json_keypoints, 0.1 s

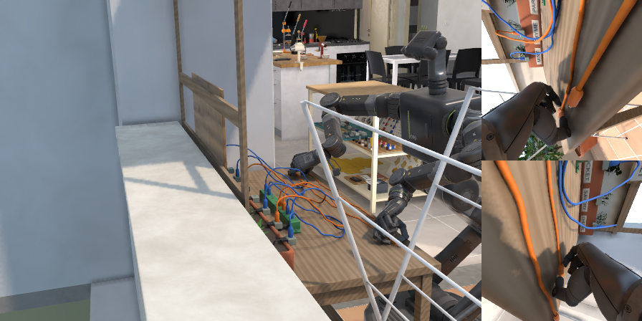R 436 -366 6, 7 -74 -66, 100 9 0, 11, tips 18 28 106, 18 66 108, 6 44 74, -10 40 66, -22 39 60. L 404 374 2, -1 75 -66, -100 -1 0, 11, tips 17 -28 106, 18 -65 107, 6 -43 74, -10 -40 66, -21 -40 59. Base. Camera 1185 1647 685, -23 -93 -27, -97 25 -4
{"right": {"points": [428.1, -277.2, 85.5, 420.7, -367.9, 5.8, 452.0, -365.1, 5.9], "thumb": [17.7, 28.3, 106.3], "index": [17.6, 65.7, 107.8], "middle": [6.0, 43.6, 73.7], "ring": [-9.8, 40.2, 66.2], "little": [-21.5, 38.8, 59.6]}, "left": {"points": [404.7, 284.7, 81.5, 388.1, 374.3, 1.8, 419.6, 374.6, 1.8], "thumb": [16.6, -27.9, 106.2], "index": [17.7, -65.4, 107.3], "middle": [6.4, -43.3, 74.1], "ring": [-10.0, -40.1, 66.2], "little": [-21.1, -39.5, 59.1]}, "base": [0.0, 0.0, 0.000]}

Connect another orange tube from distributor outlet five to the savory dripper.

{"right": {"points": [426.9, -277.2, 80.4, 419.3, -368.0, 0.7, 450.6, -365.2, 0.8], "index": [17.3, 65.2, 107.6], "middle": [5.7, 43.9, 73.4], "ring": [-9.8, 40.2, 65.6], "little": [-21.4, 38.8, 59.7]}, "left": {"points": [404.9, 284.7, 80.1, 387.9, 374.2, 0.3, 419.8, 374.5, 0.3], "thumb": [17.1, -28.0, 106.4], "index": [17.7, -65.4, 107.5], "middle": [6.4, -43.3, 74.3], "little": [-21.6, -39.7, 58.8]}, "base": [0.1, -0.1, 0.000]}
